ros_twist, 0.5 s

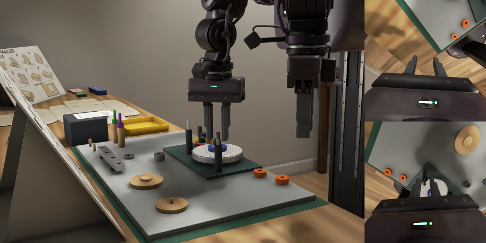R 436 116 106, 0 0 -100, 72 -70 0, 23. L 393 342 164, 0 0 -100, -70 -71 0, 42. Base. Camera 861 902 342, -39 -89 -23, -91 41 -3

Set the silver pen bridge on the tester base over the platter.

right_twist: {linear: {x: 0.103, y: -0.113, z: 0.027}, angular: {x: 0.00, y: 0.00, z: 0.43}}
right_gripper: {position: 0.036}
left_twist: {linear: {x: 0.000, y: -0.001, z: 0.000}, angular: {x: 0.00, y: 0.00, z: 0.00}}
left_gripper: {position: 0.042}
cmd_vel: {linear: {x: 0.000, y: 0.000}, angular: {z: 0.000}}
